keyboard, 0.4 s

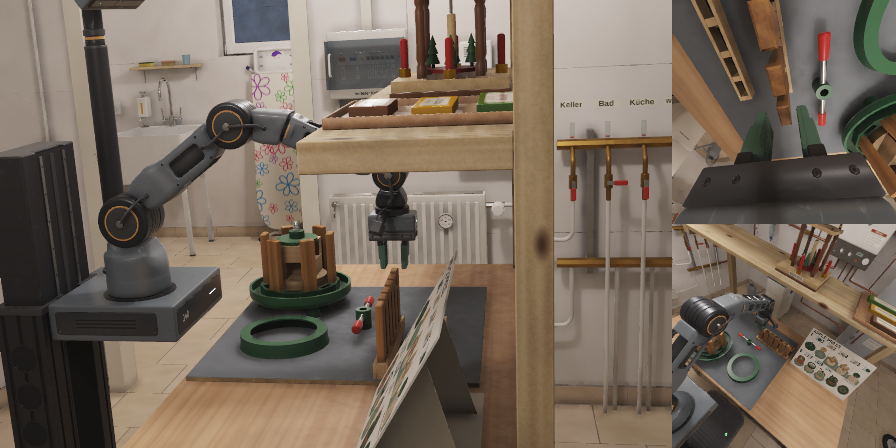R 93 489 1754, 0 100 0, -98 0 19, 32. Base. Camera 657, -1 22 97, 100 6 0

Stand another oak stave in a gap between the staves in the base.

> a2 f18
